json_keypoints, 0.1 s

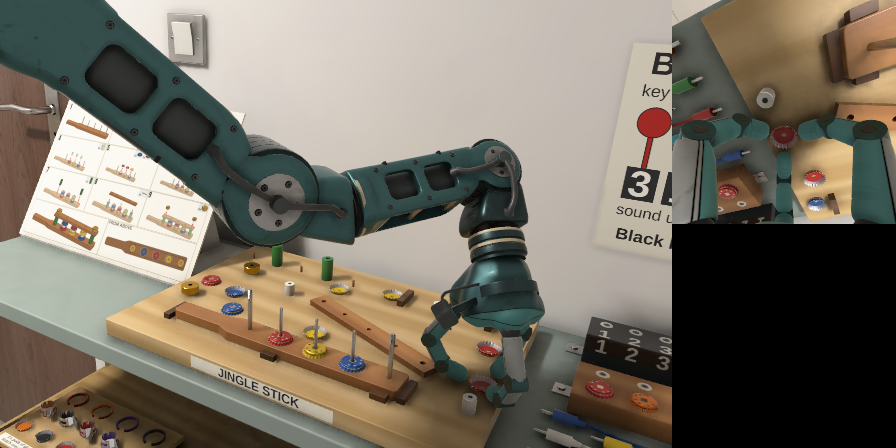R 455 -335 29, 0 0 -100, 75 66 0, 37, tips 0 -27 137, 23 13 136, -23 13 136. Base. Camera -133 -460 414, 82 46 -33, 50 -86 5
{"arm": {"points": [454.2, -334.9, 149.0, 433.1, -353.8, 28.9, 476.2, -316.2, 29.1], "thumb": [0.0, -27.2, 136.5], "index": [23.1, 13.3, 136.1], "middle": [-23.3, 13.4, 136.0]}, "base": [0.0, 0.0, 0.000]}

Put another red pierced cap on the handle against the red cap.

{"arm": {"points": [454.7, -335.2, 146.8, 433.8, -354.2, 26.8, 476.8, -316.6, 26.9], "thumb": [0.0, -26.9, 136.5], "index": [22.8, 13.3, 136.0], "middle": [-22.5, 13.4, 136.0]}}
